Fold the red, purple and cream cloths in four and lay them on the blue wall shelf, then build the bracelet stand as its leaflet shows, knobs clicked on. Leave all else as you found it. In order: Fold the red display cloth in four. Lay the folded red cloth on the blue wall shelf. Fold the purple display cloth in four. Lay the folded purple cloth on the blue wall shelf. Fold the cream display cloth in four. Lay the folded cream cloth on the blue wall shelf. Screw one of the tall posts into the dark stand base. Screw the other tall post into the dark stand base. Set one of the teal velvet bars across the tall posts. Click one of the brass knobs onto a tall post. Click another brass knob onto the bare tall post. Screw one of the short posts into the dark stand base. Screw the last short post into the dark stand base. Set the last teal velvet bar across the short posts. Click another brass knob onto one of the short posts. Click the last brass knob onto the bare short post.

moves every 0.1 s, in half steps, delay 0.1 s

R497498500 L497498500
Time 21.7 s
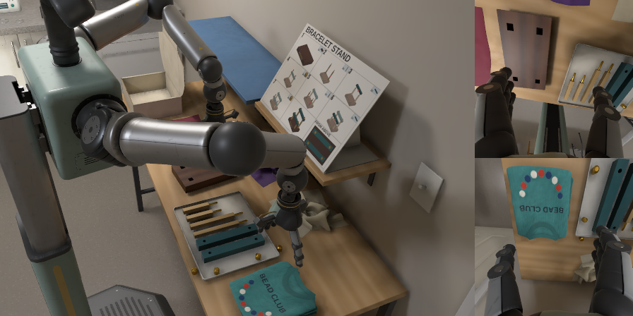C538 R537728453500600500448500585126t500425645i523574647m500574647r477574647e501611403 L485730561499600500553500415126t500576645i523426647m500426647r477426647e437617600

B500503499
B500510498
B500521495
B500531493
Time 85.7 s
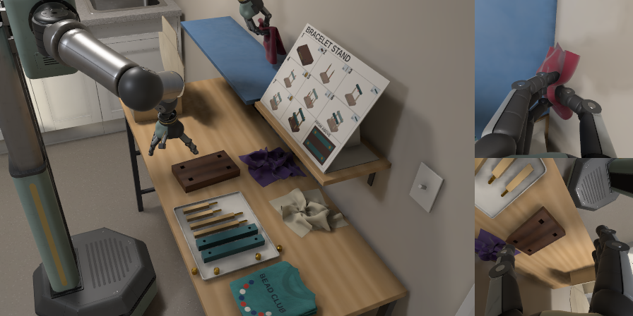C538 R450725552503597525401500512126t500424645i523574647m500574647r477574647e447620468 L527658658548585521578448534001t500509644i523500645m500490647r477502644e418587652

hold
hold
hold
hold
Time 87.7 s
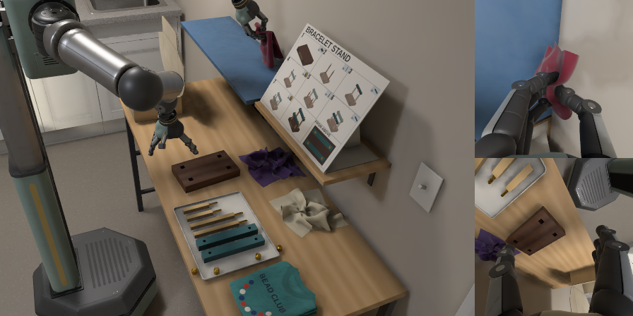C538 R450725552503597525401500512126t500424645i523574647m500574647r477574647e447620468 L524662657551583522577445533001t500509644i523500645m500490647r477502644e415586659

L474524492503500494500
L474522492501500493500
L476524491501500493500
L476526494504500493500
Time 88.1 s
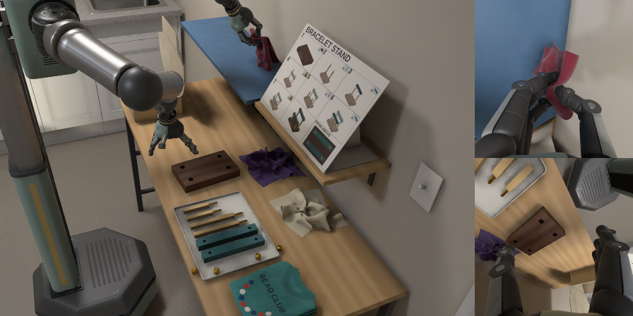C538 R450725552503597525401500512126t500424645i523574647m500574647r477574647e447620468 L519668655554581523574441532001t500509644i523500645m500490647r477502644e414586664

L476526494504500493500
L476522494503500491500
L476522491503500491500
L474524492504500490500
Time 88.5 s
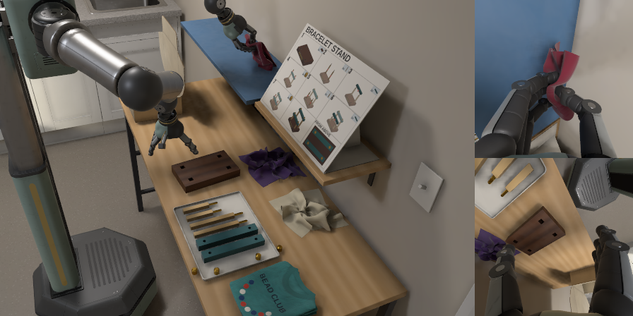C538 R450725552503597525401500512126t500424645i523574647m500574647r477574647e447620468 L515673654558577525571436531001t500509644i523500644m500490647r477502644e412587667

L474524492504500490500
L474522492504500493500
L473520491503500494500
L473520491503500494500
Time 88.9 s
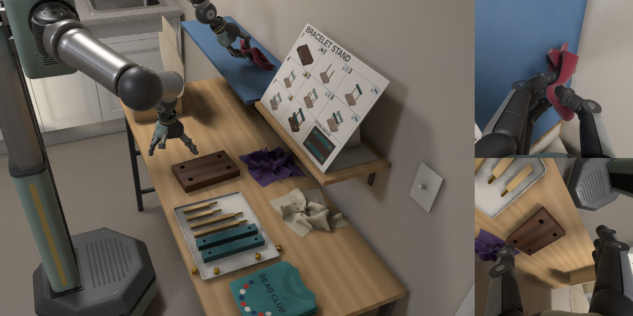C538 R450725552503597525401500512126t500424645i523574647m500574647r477574647e447620468 L510679652563572528566431529001t500509644i523500644m500490647r477502644e412588670

L473522491503500491500
L473520491503500491500
L473520491503500494500
L474518492503500494500
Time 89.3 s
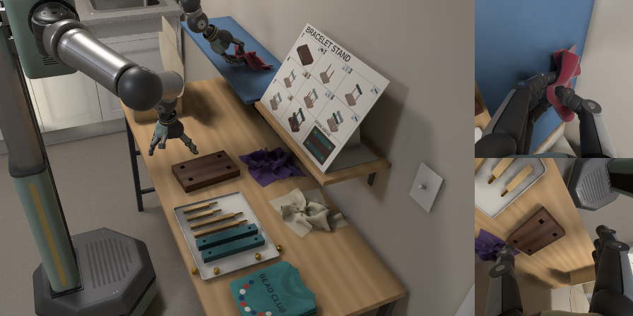C538 R450725552503597525401500512126t500424645i523574647m500574647r477574647e447620468 L505684649567568529563427527001t500509644i523500644m500490647r477502644e412590671

L477516492503500494500
L479512494503500494500
L484508496
L490504499
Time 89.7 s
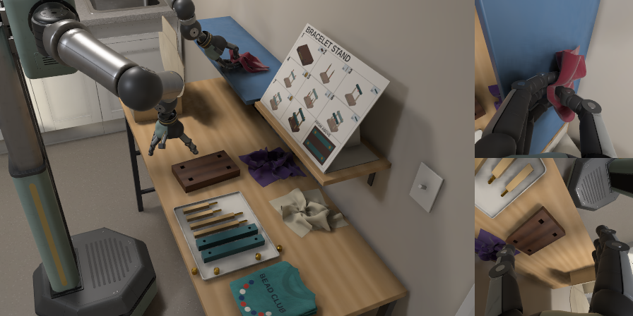C538 R450725552503597525401500512126t500424645i523574647m500574647r477574647e447620468 L501687647570565530560424526001t500509644i523500644m500490648r477502644e413592670

L494500500
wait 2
L499498501t500489495i500501499r500501500
L499496501t500495497i500495501m500505498r500494501
L500494503t500507500i500485502m500494499r500483502
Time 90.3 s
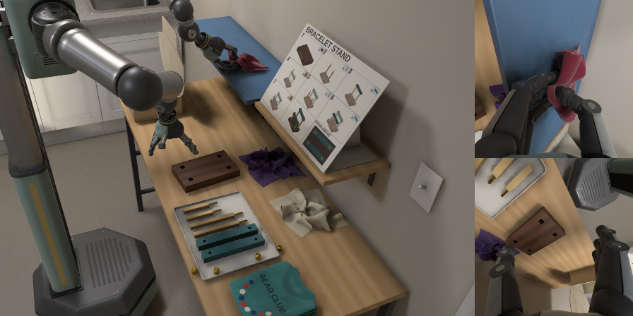C538 R450725552503597525401500512126t500424645i523574647m500574647r477574647e447620468 L500688647570565531559424526001t500509644i523500644m500491648r477502644e413592670

L502492504t500515501i500479502m500488499r500478502
L501492501t500517501i500481501m500487499r500480501
L500494503t500512501m500487500r500488501
L499496501t500506500i500492501m500489500r500493501
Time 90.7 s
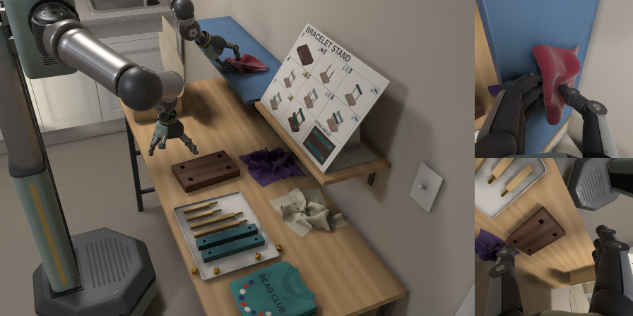C538 R450725552503597525401500512126t500424645i523574647m500574647r477574647e447620468 L501687648570565531559424526018t500519645i523483646m500483646r477484646e413592671

L499498501t500502500i500494501r500494501
Li500495501m500493501
Lm500494501
L494502500
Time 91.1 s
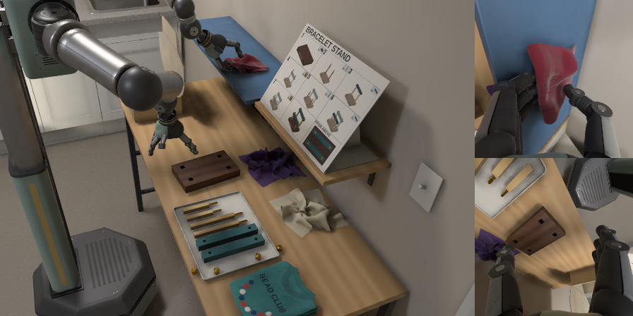C538 R450725552503597525401500512126t500424645i523574647m500574647r477574647e447620468 L502685648570565531559424526031t500525645i523476647m500476646r477477647e413591671

Lm500495501r500498500
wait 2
L492504500i500499500m500496501
L489504498m500497502
L484502496
L479502494m500497501r500499500
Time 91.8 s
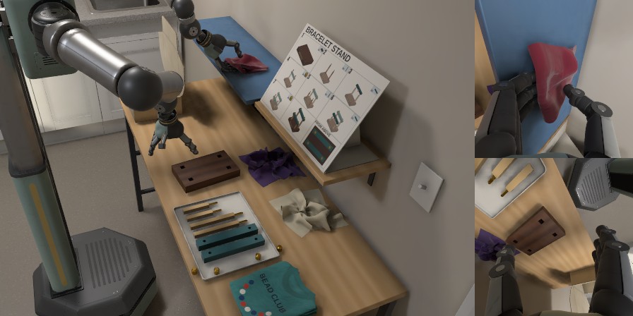C538 R450725552503597525401500512126t500424645i523574647m500574647r477574647e447620468 L501685647570565531559424526032t500525645i523476646m500476647r477476646e413591671

L474502492i500500501
L470500491m500498500r500500501
L469498490m500498500
L469496490i500501500m500499500
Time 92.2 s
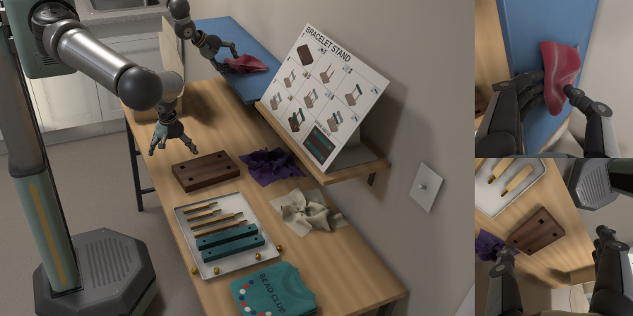C538 R450725552503597525401500512126t500424645i523574647m500574647r477574647e447620468 L496685645570565530559424526032t500525645i523476647m500475647r477476647e412591671

L470494491i500501499r500501500
L471492492m500501500r500501499
L473490491m500502499
L473488491
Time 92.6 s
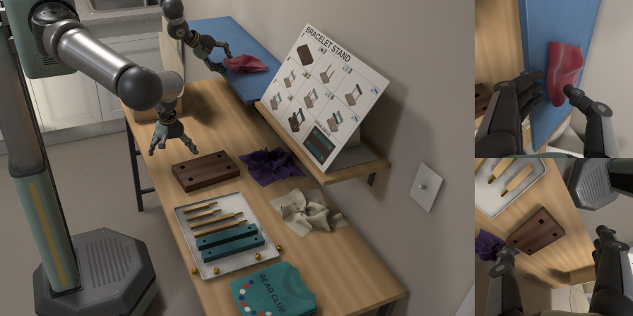C538 R450725552503597525401500512126t500424645i523574647m500574647r477574647e447620468 L490684643570565531559424526032t500525645i523477647m500475647r477477647e412590671

L473486491
L474486489m500501500e500486492
L476482491
L474482492
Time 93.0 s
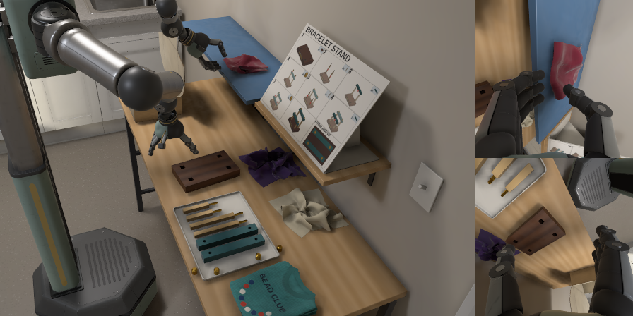C538 R450725552503597525401500512126t500424645i523574647m500574647r477574647e447620468 L485682641570565531559424525031t500525645i523477646m500477646r477477646e411587670

L479482494
L483486495
L486490498
L490494499
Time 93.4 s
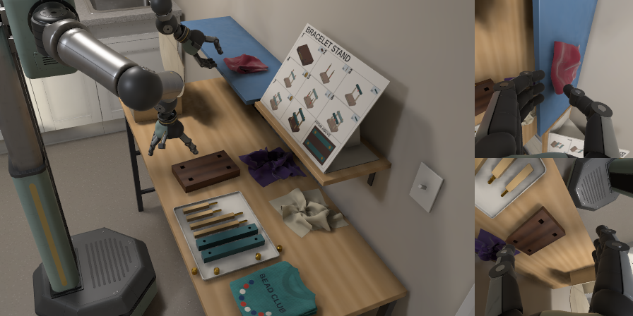C538 R450725552503597525401500512126t500424645i523574647m500574647r477574647e447620468 L482679639570565531559424526030t500525645i523477646m500477646r477477646e411584670

hold
hold
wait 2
L499494504
L503490508499500501500
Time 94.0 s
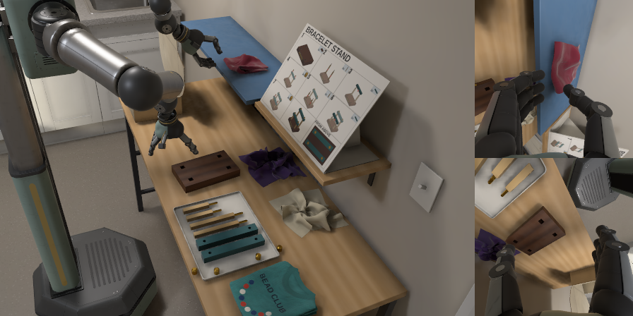C538 R450725552503597525401500512126t500424645i523574647m500574647r477574647e447620468 L481678639570565531559424526030t500525645i523477646m500477646r477477646e410584670

L510482515497500506500
L516478521496500510500
L525474529493500513500
L531472534493500516500
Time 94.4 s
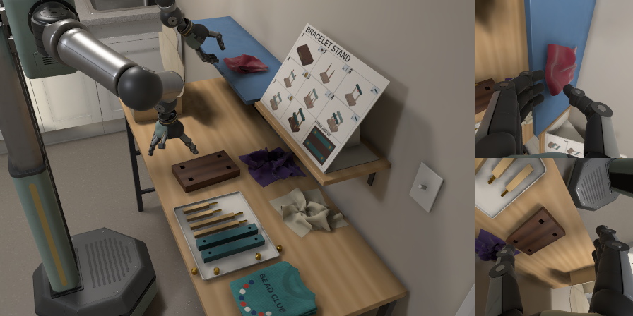C538 R450725552503597525401500512126t500424645i523574647m500574647r477574647e447620468 L484675642566569529563428527030t500525645i523477646m500477647r477477646e408582673

L534472537492500517500
L532478536492502517500
L532484536493500516500e495498506
L534488537493500516500e501502499
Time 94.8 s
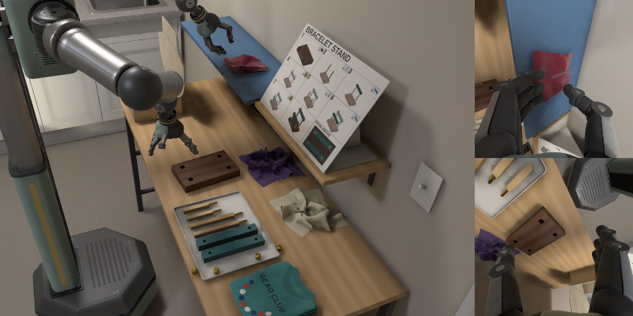C538 R450725552503597525401500512126t500424645i523574647m500574647r477574647e447620468 L492670650557579525572438531030t500525645i523477646m500477647r477477646e404581679

L535494536492500517500e508510494
L536502537491500519500
L538508538492500520500
L536510537493500519500
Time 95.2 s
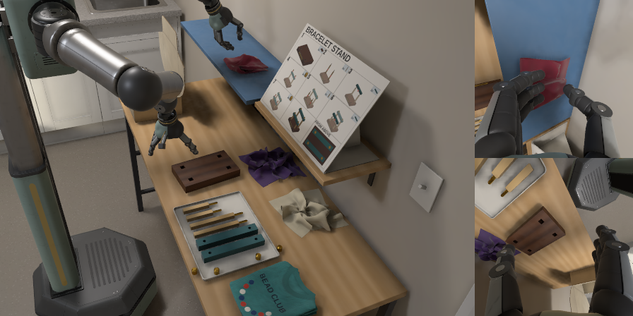C538 R450725552503597525401500512126t500424645i523574647m500574647r477574647e447620468 L500670658545587520580450534030t500525645i523477646m500477647r477477646e405582678

L529510530493500516500
L522508523495500511500
L512506517496500507500
L506504511
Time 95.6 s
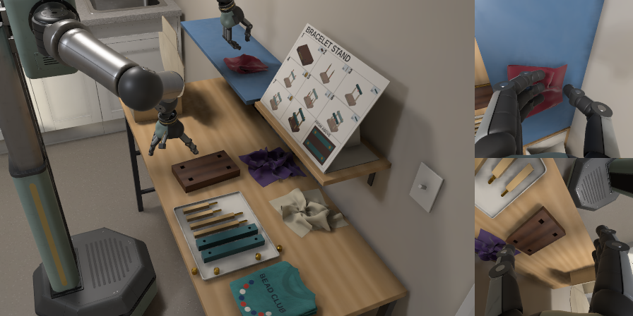C538 R451725552503597525401500512126t500424645i523574647m500574647r477574647e447620468 L507672664535592515585461536030t500525645i523477646m500477647r477477646e410587672

hold
L497500503500500500500
hold
L496498502
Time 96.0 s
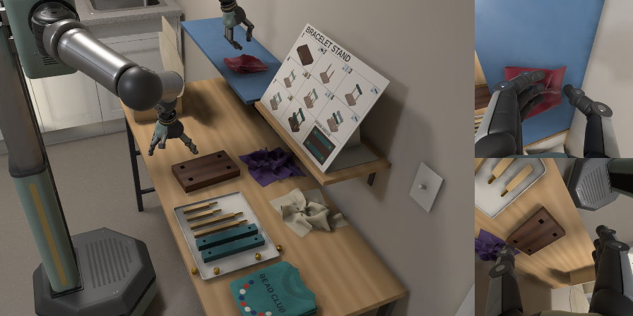C538 R450725552503597525401500512126t500424645i523574647m500574647r477574647e447620468 L508673665535593515585462536030t500525645i523477646m500477647r477477646e412588670

hold
L497500500499498501500
L499502501
L503508500499498504500
L504512498496496507500
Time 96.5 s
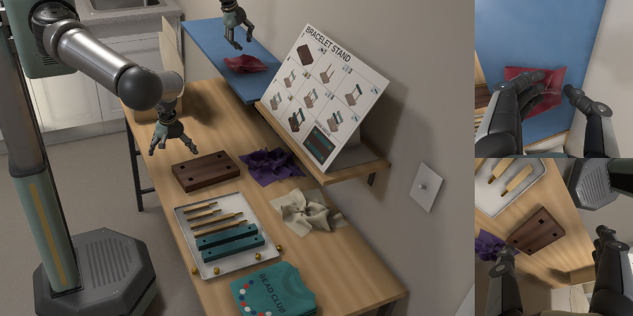C538 R450725552503597525401500512126t500424645i523574647m500574647r477574647e447620468 L508673665533593515585464537030t500525645i523477646m500477647r477477646e412589669

L507516496493494510500
L507520496493492510500
L506524497492492512500
L503522497492492512500
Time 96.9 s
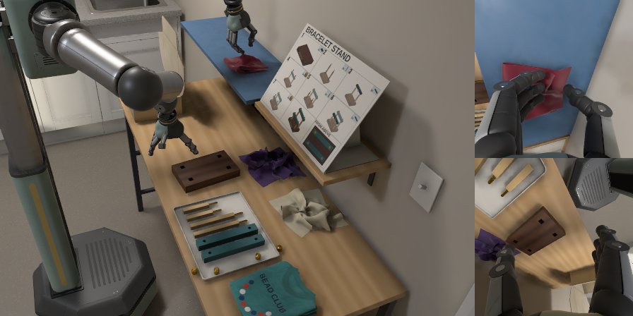C538 R450725552503597525401500512126t500424645i523574647m500574647r477574647e447620468 L510678663525596511586472543030t500525645i523477646m500477647r477477646e417594662

L500520497495492509500
L497520497497492503500
L493524499496492502500
L490524502496492502500
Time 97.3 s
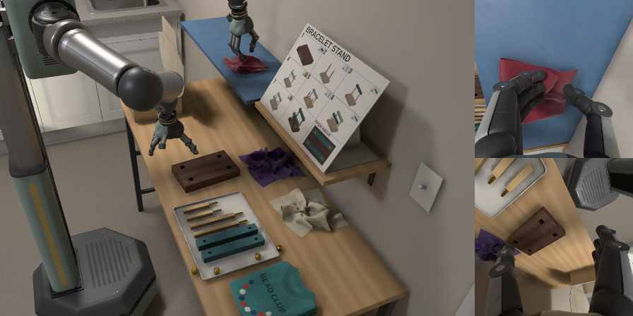C538 R451725552503597525401500512126t500424645i523574647m500574647r477574647e447620468 L512683663520598509584479549030t500525645i523477646m500477647r477477646e421602651

L492520500499494501500
L493516499499494501500
L491510497
L490504499500498500500
